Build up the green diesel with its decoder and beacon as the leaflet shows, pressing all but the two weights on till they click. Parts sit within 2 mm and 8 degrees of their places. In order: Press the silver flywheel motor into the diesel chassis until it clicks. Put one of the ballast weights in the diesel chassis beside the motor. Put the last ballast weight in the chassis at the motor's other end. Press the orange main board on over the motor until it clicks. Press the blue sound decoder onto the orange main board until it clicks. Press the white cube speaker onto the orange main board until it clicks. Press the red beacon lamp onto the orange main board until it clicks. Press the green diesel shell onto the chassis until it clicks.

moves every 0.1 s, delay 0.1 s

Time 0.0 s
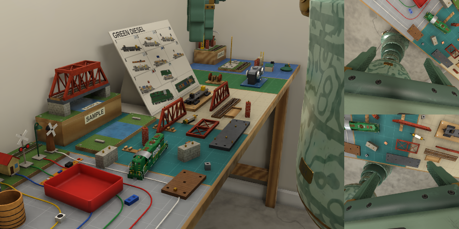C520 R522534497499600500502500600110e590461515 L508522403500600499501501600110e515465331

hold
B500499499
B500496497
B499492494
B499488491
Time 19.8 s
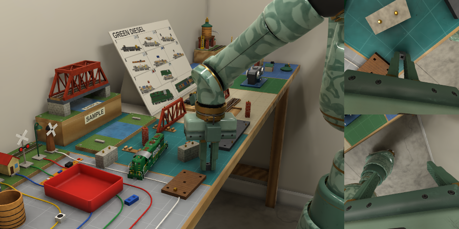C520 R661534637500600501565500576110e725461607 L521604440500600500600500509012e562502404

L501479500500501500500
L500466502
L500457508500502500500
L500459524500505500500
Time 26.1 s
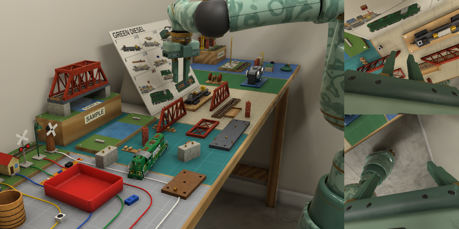C520 R661534637500600500565500576110e725461607 L506580543500600501586500551027e524520472

L487500484500462499500
L486502482500462499500
L483505480500463499500
L483508480500468499500
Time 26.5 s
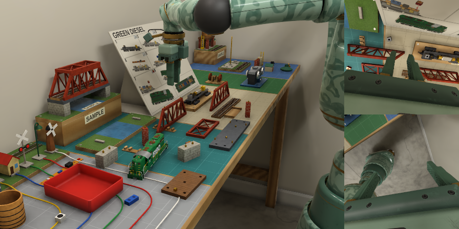C520 R661534637500600500565500576110e725461607 L500580535500600500543500590027e524518467

L487512484500481500500
L492514490
L496510495500499500500
hold
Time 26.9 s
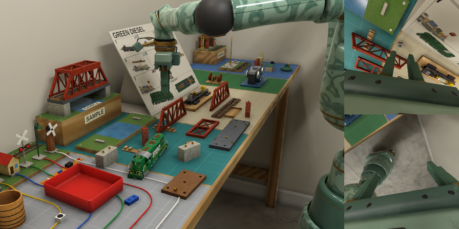C520 R661534637500600500565500576110e725461607 L494585528500600500514500599027e524519463

hold
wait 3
L501499500
hold
hold
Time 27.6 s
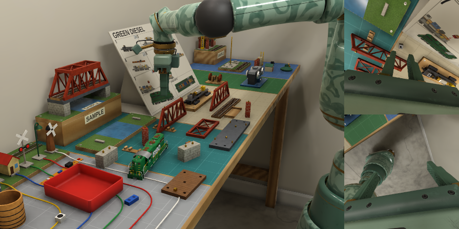C520 R661534637500600500565500576110e725461607 L494586528500600500513500599027e524520463

hold
L500514500
L500529500
L500535500
L499533499500500501500
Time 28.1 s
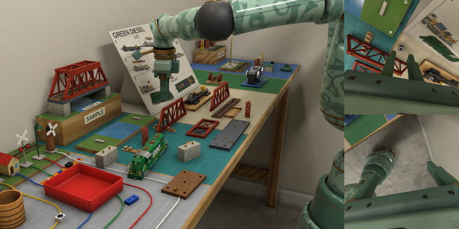C520 R661534637500600501565500576110e725461607 L494592528500600500513500599027e525523464

L500525499
L501516500
L500508500
L500504499
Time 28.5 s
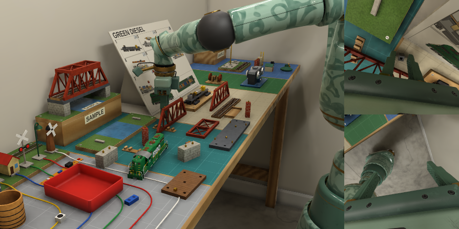C520 R661534637500600500565500576110e725461607 L494604528500600500514500599027e526528466

hold
L500500500
L500500500500500500473
hold
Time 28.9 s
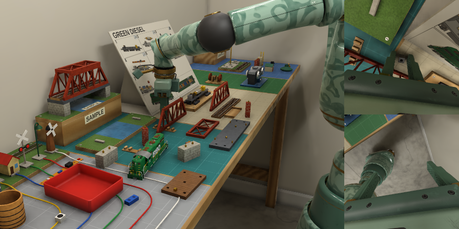C520 R661534637500600501565500576110e725461607 L494605528500600500514500599027e526529466

hold
hold
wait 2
L500489500
L501477500500501500500
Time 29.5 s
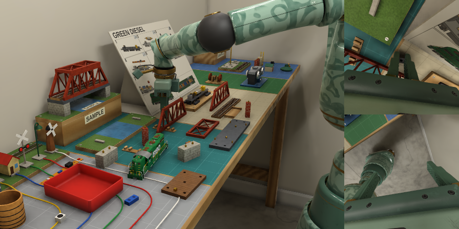C520 R661534637500600500565500576110e725461607 L494605528500600500514500599012e526529467

L502464502500508500500
L505455507500517500500
L514458520499527500500
L523467534499535500500
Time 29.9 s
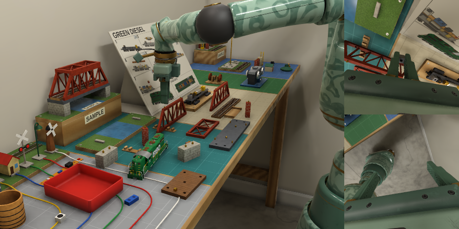C520 R661534637500600501565500576110e725461607 L495591529499600501526500597012e525523465

L527478541499539500500
L528488542500540500500
L528494542500541500500
L527497540500540501500
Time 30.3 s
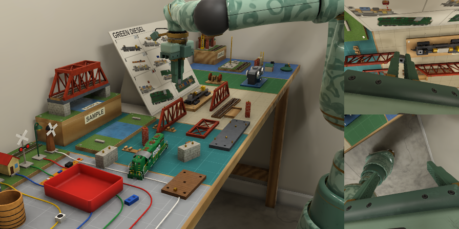C520 R661535637500600500565500576110e725461607 L506580546500600500574500567012e524520477

L527499541501540501500
L528501542501540500500
L528503544500540500500
L529506546501539501500
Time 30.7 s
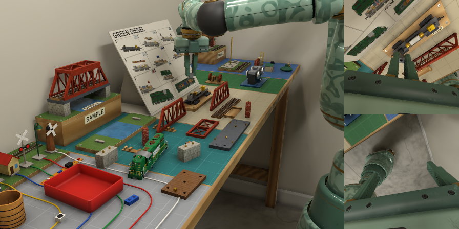C520 R661534637500600501565500576110e725461607 L517580565500600500599500511012e527523493

L529514543501534501500
L526520538501528501500
L516522525501516501500
L507520512
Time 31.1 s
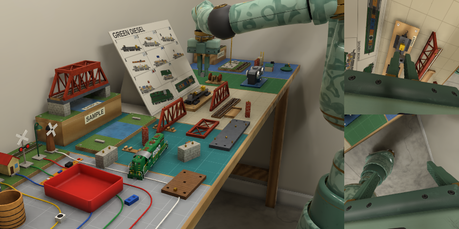C520 R661534637500600501565500576110e725461607 L529586584500600500592500460012e537528512

L502512503
hold
L500500499500500500500
hold
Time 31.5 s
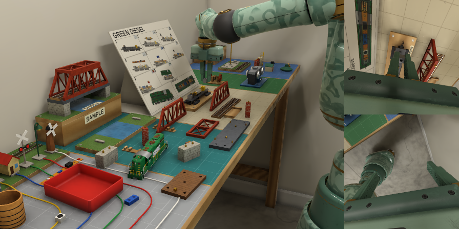C520 R661534637500600501565500576110e725461607 L531591587500600500590500456012e540531515

hold
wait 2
L499499500
hold
hold
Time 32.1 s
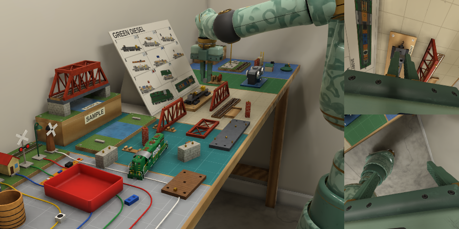C520 R661534637500600500565500576110e725461607 L531591587500600500590500456012e540531515

hold
L500503500
L499506500
L499507500
L500506500501500499500
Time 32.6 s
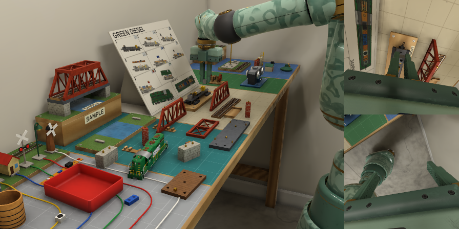C520 R661534637500600500565500576110e725461607 L531593587500600500590500456012e541531516

L501506500
L500506499
L500505499
L500504499
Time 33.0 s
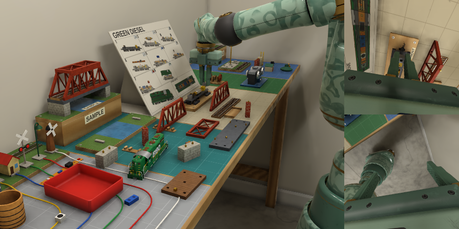C520 R661534637500600500565500576110e725461607 L531596587501600501590500456012e541533515

L500504500
L500504500
L500503499
L500502499
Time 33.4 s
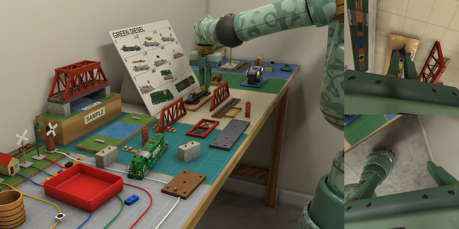C520 R661534637500600500565500576110e725461607 L531598587501600501590500456012e542534516

hold
hold
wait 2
L500500500500500501515
hold
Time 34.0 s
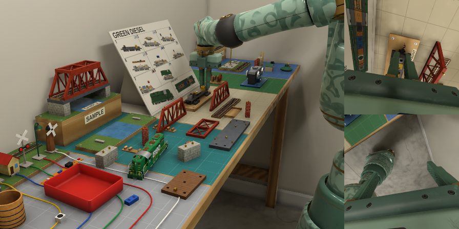C520 R661534637500600500565500576110e725461607 L531598587501600501590500456012e542534516

L500499500500500500500
hold
hold
hold
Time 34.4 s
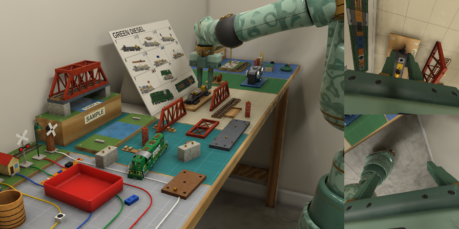C520 R661534637500600500565500576110e725461607 L531598587500600501590500456027e542534516

L501492499
L501483499
L500473499e492484499
L500467500
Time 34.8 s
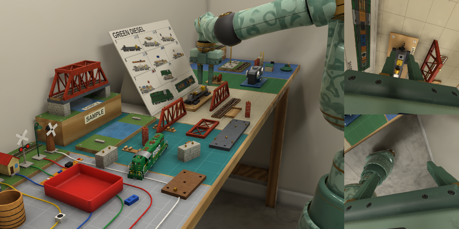C520 R661534637500600500565500576110e725461607 L531593587500600501590500456027e541533515

L500468499
L500474499
L500486500
L500495500
